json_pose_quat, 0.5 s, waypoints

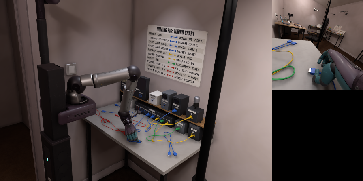R 349 -269 13, 13 -50 -85, -63 -71 32, 10, tips 16 28 105, 18 62 108, 6 44 74, -10 40 66, -21 39 60. Base. Camera -594 -1186 858, 66 67 -34, 72 -69 5
{"arm": {"position": [0.349, -0.269, 0.013], "rotation": [0.226, 0.913, -0.307, 0.147], "gripper": 0.010, "thumb": [0.016, 0.028, 0.105], "index": [0.018, 0.062, 0.108], "middle": [0.006, 0.044, 0.074], "ring": [-0.010, 0.040, 0.066], "little": [-0.021, 0.039, 0.060]}, "base": [0.000, 0.000, 0.000]}

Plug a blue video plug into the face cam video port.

{"arm": {"position": [0.351, -0.268, 0.008], "rotation": [0.164, 0.926, -0.296, 0.168], "gripper": 0.014, "thumb": [0.016, 0.024, 0.106], "ring": [-0.010, 0.040, 0.065]}}
